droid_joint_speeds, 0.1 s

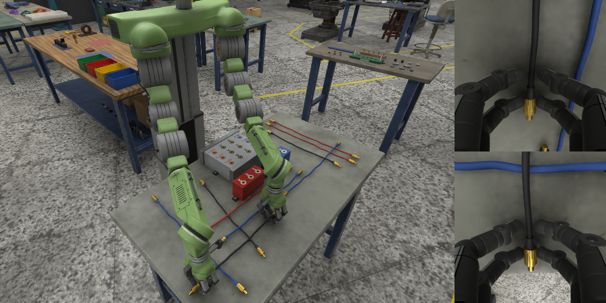R joints 26 31 39 13 30 -99 4, 585 -451 15, 1 -2 -100, 100 0 1, 11, tips 18 -15 144, 18 13 143, -18 14 144, -18 -15 144. L joints -30 41 20 25 32 -104 64, 583 -87 16, 0 2 -100, -100 -2 0, 12, tips 18 15 144, 18 -12 143, -18 -14 144, -18 14 144. Torso joints 779. Base. Camera 942 -688 852, -56 56 -60, 71 70 -1

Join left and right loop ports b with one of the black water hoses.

[0.00, 0.11, -0.15, -0.03, -0.03, 0.07, -0.03, 0.79, 0.000, 0.000, 0.000, 0.000, 0.000, 0.000, 0.000, 0.017, -0.001, 0.000, -0.015, -0.001, 0.01, 0.13, -0.16, -0.07, -0.05, 0.12, -0.06, 0.80, 0.000, 0.000, 0.000, 0.000, 0.000, 0.000, 0.000, -0.012, -0.005, 0.000, 0.017, -0.004, -0.001, 0.000, 0.000, 0.00]
